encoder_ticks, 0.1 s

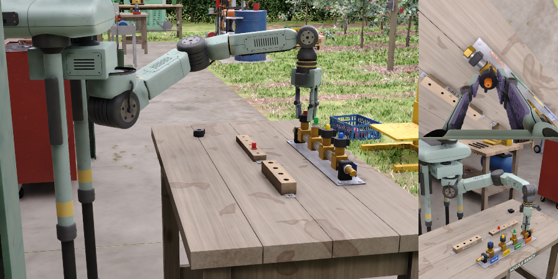R joints -56 109 91 66 72 97 -64, 804 227 113, 0 0 -100, 80 -60 0, 33. Torso joints 607. Base. Camera 473 -1619 518, 1 97 -26, 100 -1 -1
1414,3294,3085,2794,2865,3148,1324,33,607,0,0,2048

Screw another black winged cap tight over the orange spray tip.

1414,3287,3075,2794,2874,3154,1447,23,607,0,0,2048
